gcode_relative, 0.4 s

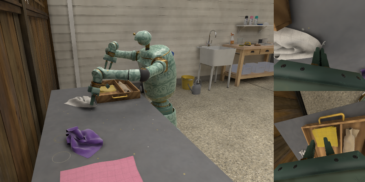R 504 -84 172, 34 8 -94, -94 0 -34, 29. L 702 375 50, 29 -1 -96, 1 100 0, 2. Base. Camera 805 1618 563, -31 -89 -33, -95 33 0

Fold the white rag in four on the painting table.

T2 G91 G1 X-23.1 Y54.2 Z0.6 A0.0 B0.0 C0.0 S3.1
